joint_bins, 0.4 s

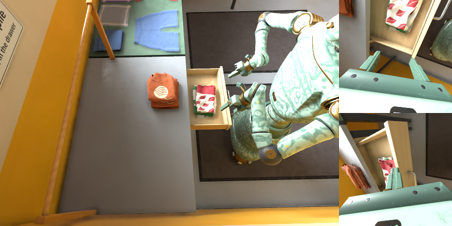R joints 28 58 -75 139 22 -95 22, 349 -216 816, 64 0 -77, -77 0 -64, 0. L joints 67 28 -78 124 89 -128 42, 425 80 911, 38 1 -93, -93 -1 -38, 80. Torso joints 313. Base. Camera 755 541 1896, 0 -41 -91, -100 1 -1

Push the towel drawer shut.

105 125 110 107 48 148 151 0 128 128 128 128 128 128 128 186 128 128 128 128
